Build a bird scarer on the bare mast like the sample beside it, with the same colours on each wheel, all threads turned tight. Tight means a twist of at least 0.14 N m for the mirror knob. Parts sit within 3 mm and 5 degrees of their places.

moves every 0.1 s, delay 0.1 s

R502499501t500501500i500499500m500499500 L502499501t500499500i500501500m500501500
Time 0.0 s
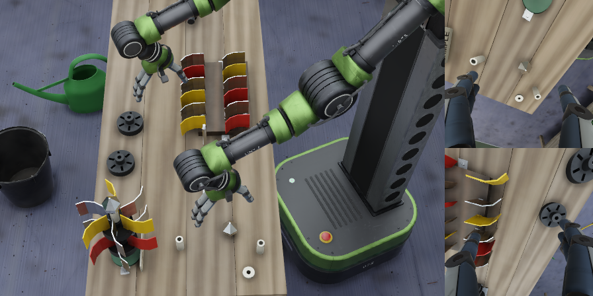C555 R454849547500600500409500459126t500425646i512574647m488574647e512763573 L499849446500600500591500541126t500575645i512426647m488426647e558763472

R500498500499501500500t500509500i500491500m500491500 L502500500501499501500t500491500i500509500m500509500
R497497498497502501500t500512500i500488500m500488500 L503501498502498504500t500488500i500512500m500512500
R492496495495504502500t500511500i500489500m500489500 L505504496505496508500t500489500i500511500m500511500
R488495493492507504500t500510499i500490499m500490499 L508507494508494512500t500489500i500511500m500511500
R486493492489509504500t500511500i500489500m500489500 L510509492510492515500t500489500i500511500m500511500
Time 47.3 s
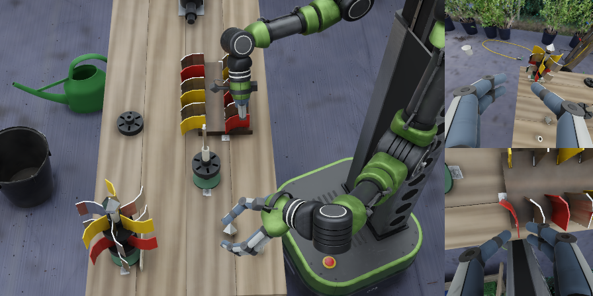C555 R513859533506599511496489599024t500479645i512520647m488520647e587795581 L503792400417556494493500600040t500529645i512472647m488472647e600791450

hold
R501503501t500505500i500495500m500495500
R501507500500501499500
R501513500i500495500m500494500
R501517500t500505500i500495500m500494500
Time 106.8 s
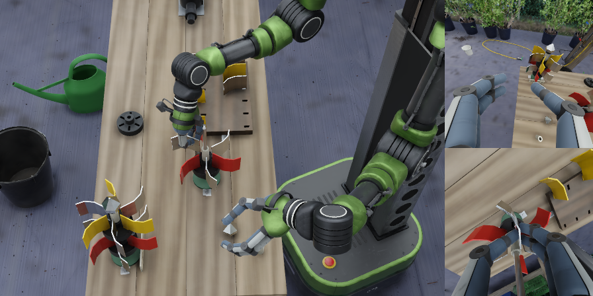C555 R478845498510599509541487590000t500493644i512507646m488506647e550792558 L503792400417556494493500600040t500529645i512472647m488472647e600791450

hold
R501499501500500500500
hold
R500500498501499500500
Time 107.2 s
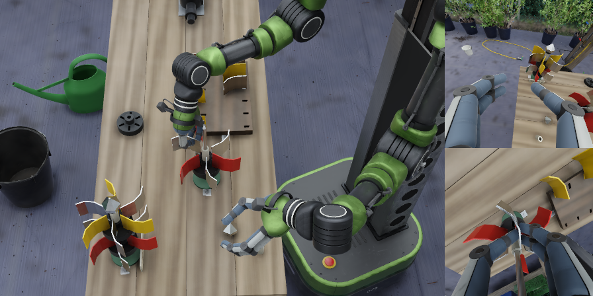C555 R478845497510599509542488590000t500493644i512507646m488506647e551792559 L503792400417556494493500600040t500529645i512472647m488472647e600791450

R499500496502499501500
R498501494502499502500
R499501496
R500502498501499501500
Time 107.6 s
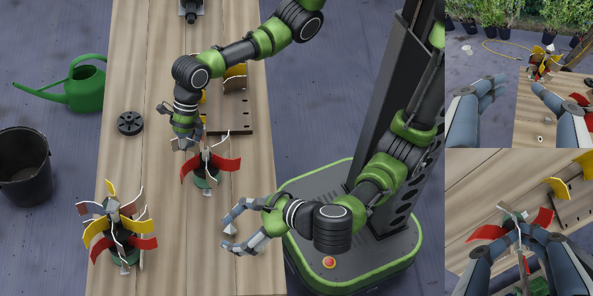C555 R478846496509599511541486590000t500493644i512507646m488506647e550792557 L503792400417556494493500600040t500529645i512472647m488472647e600791450

R501503500
R501505501
R501506501
R501506501
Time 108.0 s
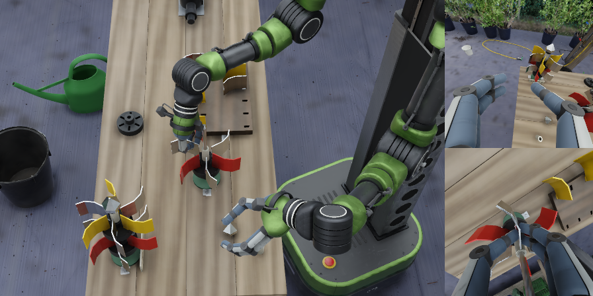C555 R478847495509599512540486590000t500493644i512507646m488506647e549791557 L503792400417556494493500600040t500529645i512472647m488472647e600791450

hold
R501499501
hold
hold
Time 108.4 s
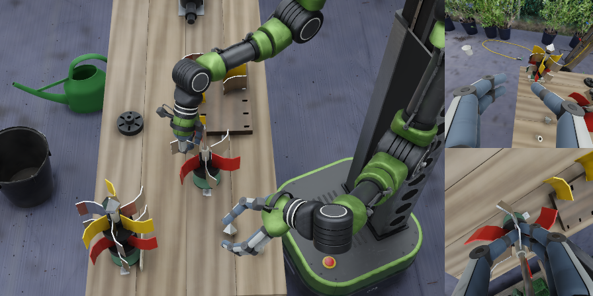C555 R478847495509599512540486590000t500493644i512507646m488506647e549791557 L503792400417556494493500600040t500529645i512472647m488472647e600791450

hold
Rt500523487i500480489m500476487
hold
R501498502
R501496502
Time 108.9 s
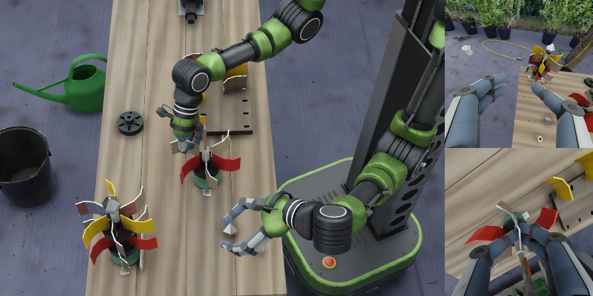C555 R478847495509599512540486590000t500493644i512507646m488506647e549791557 L503792400417556494493500600040t500529645i512472647m488472647e600791450

R501494501
hold
R501497501
hold
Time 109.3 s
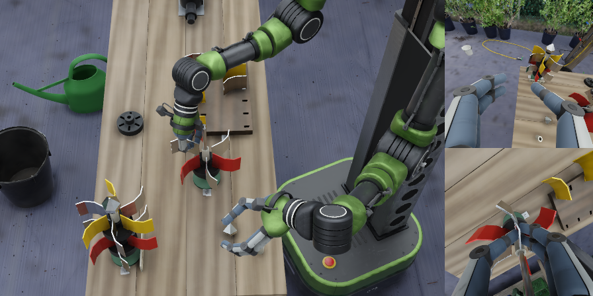C555 R478846495509599512540486590000t500493644i512507646m488506647e549791557 L503792400417556494493500600040t500529645i512472647m488472647e600791450

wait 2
R500500502500502500500
R501501503499503500500
R501503503
R501504502
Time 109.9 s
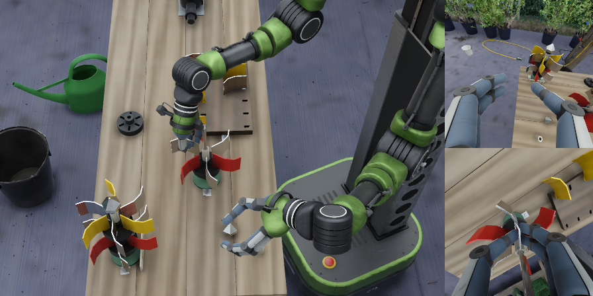C555 R478846495509599511541486590000t500493644i512507646m488506647e550792557 L503792400417556494493500600040t500529645i512472647m488472647e600791450

R501505501500501500500
R501506501
R501507501
R500507501
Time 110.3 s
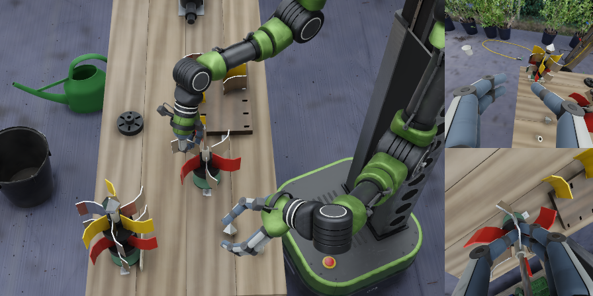C555 R478848496509599511543486589000t500493644i512507646m488506647e550792557 L503792400417556494493500600040t500529645i512472647m488472647e600791450

R500507501
R500506501
R501506501
R501506501
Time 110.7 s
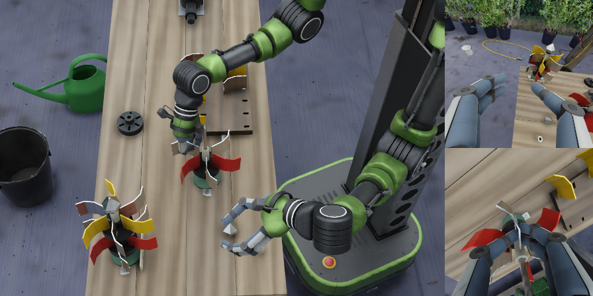C555 R478850496509599511543486589000t500493644i512507646m488506647e550792557 L503792400417556494493500600040t500529645i512472647m488472647e600791450

hold
R501502501
hold
hold
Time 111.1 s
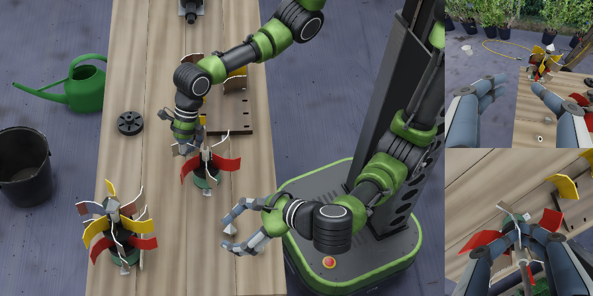C555 R478852496509599511543486589000t500493644i512507646m488506647e550792557 L503792400417556494493500600040t500529645i512472647m488472647e600791450

R501501501t500513494i500488495m500486494
Rt500501500i500499500m500499500
R501497501t500499500i500501500m500501500
R501492502t500498500i500503500m500502500
R499482503t500497499i500503499m500503499
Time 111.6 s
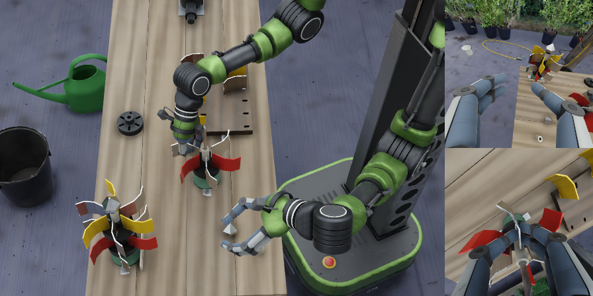C555 R478851496509599511543486589000t500491645i512509646m488508647e550792557 L503792400417556494493500600040t500529645i512472647m488472647e600791450

R495474506499502501500t500493500i500507500m500509500
R488471512498504502500t500483500i500515500m500517499
R480474519497505503500t500479501i500520501m500521500
R471482526496506504500
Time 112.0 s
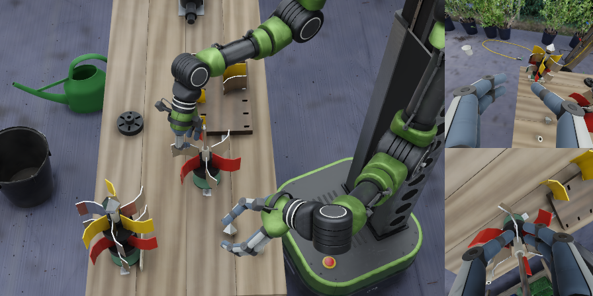C555 R476844498508599509545488588021t500480645i512518646m488519647e550792558 L503792400417556494493500600040t500529645i512472647m488472647e600791450

R465492531496506504500
R460501535497506503500
R458506537497505503500
R457510539498504503500i500501500
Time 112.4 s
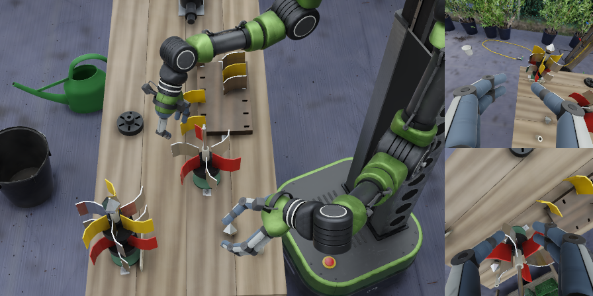C555 R464842507505600505551493585046t500468645i512531647m488531647e547792560 L503792400417556494493500600040t500529645i512472647m488472647e600791450

R457512539498504503500
R456514540498503502500
R455515540498503502500
R454515541498503502500
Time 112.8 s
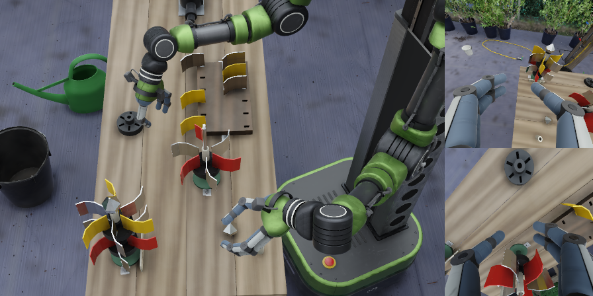C555 R450846520503600502555497583046t500468645i512531647m488531647e541790562 L503792400417556494493500600040t500529645i512472647m488472647e600791450

R454516540499503502500
R457515539499503502500
R462514535
R471510527
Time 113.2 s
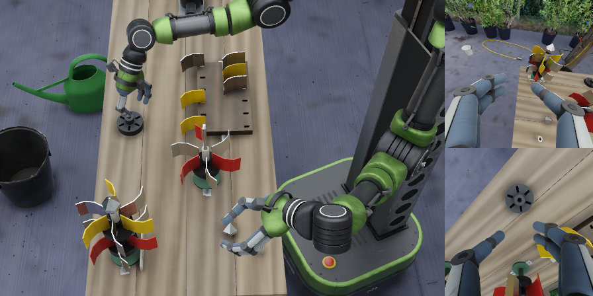C555 R435851532501600501558499582046t500468645i512531647m488531647e530785565 L503792400417556494493500600040t500529645i512472647m488472647e600791450

R480507519500501501500
R490503511
hold
R499499502
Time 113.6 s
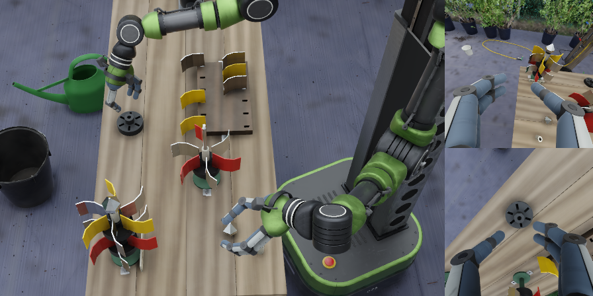C555 R428854539501600500559499581046t500468645i512531647m488531647e522781566 L503792400417556494493500600040t500529645i512472647m488472647e600791450

hold
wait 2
R501502500 L501501501
R501508500e499508500 L501508501e499508499
R502517500e499517500 L501517501e499518499
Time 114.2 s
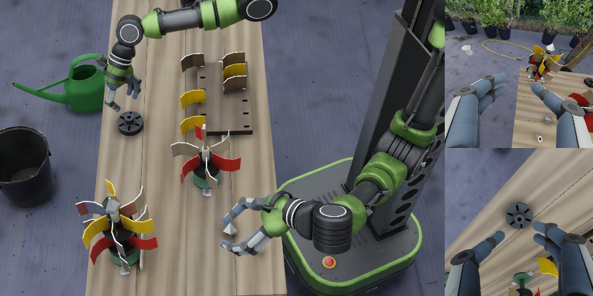C555 R427854539500600500559499581046t500468645i512531647m488531647e522780567 L503792400417556494493500600040t500529645i512472647m488472647e600791450

R502525500e499525500 L501526500e499525499
R501528500e498527500 L501529500e499527499
R500527500e498527500 L501527500e499527499
R500520501e499523500 L501520501e499523499
